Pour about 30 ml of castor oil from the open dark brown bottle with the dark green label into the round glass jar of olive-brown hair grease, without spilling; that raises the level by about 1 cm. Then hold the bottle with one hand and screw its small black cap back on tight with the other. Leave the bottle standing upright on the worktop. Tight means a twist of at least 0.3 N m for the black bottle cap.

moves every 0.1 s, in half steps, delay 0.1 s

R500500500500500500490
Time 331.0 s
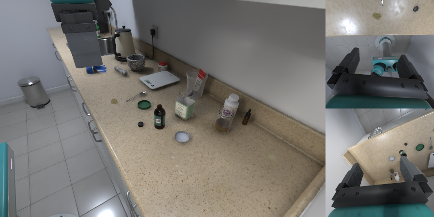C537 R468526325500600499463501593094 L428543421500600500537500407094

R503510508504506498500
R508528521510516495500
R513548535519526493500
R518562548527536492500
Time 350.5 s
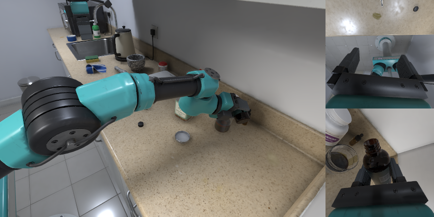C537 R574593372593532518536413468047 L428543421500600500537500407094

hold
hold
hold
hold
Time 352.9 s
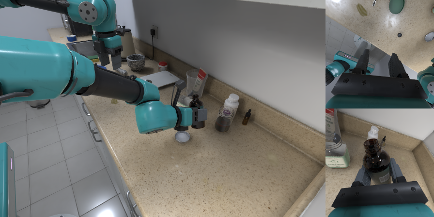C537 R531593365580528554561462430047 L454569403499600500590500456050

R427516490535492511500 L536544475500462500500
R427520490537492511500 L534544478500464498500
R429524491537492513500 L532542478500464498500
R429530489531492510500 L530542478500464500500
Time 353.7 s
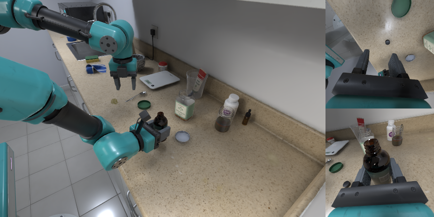C537 R500607360571514569570500428047 L468588394500600500599500512050

R472548496 L521538486500464500500
R486542497 L521540486500464500500
R492534499 L519540487500464498500
R496524500 L519540487500464498500
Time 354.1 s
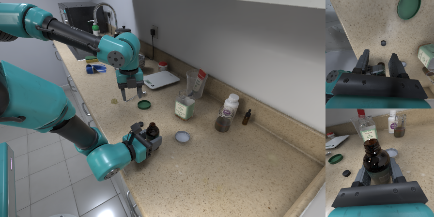C537 R496617359571514569570500428047 L472597391500600500592500538050

R498512500 L517538489500464500500
L515540489500462500500
L513538491500462500500
L513538491500464500500
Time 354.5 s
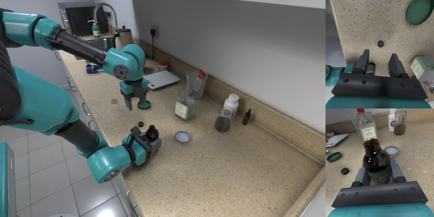C537 R495618359571514569570500428047 L476605389500600500578500563050

L511538493500464500500
L508538495500464500500
L508542495500470500500
L506542496500478498500
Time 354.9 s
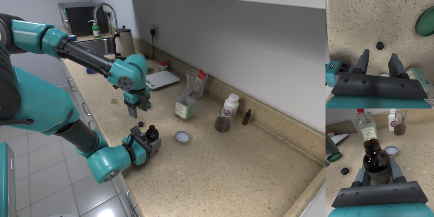C537 R495618359571514569570500428047 L478614387500600500559500581050

L504542498
L502534498500498500500
hold
hold
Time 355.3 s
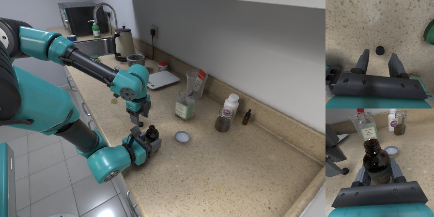C537 R495618359571514569570500428047 L478621387500600500555500583050

hold
hold
hold
hold
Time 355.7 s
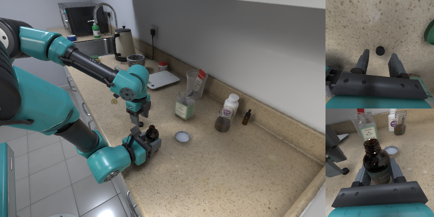C537 R495618359571514569570500428047 L478621387500600500555500583050

hold
hold
hold
hold
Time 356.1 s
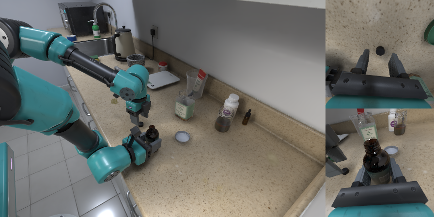C537 R495618359571514569570500428047 L478621387500600500555500583050

hold
hold
hold
hold
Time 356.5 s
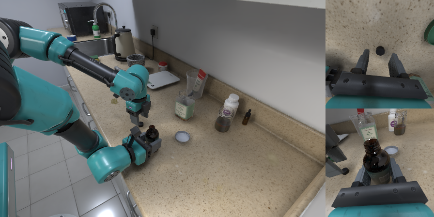C537 R495618359571514569570500428047 L478621387500600500555500583050

hold
hold
hold
hold
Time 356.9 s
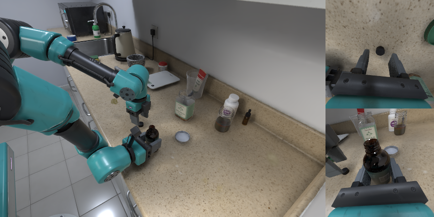C537 R495618359571514569570500428047 L478621387500600500555500583050

hold
hold
L500502500500500500492
L502504500
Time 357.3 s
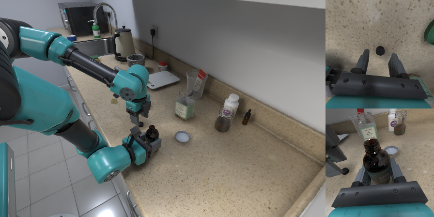C537 R495618359571514569570500428047 L478621387500600500555500583050

L502508500
L502510500
L502512500
L502512500
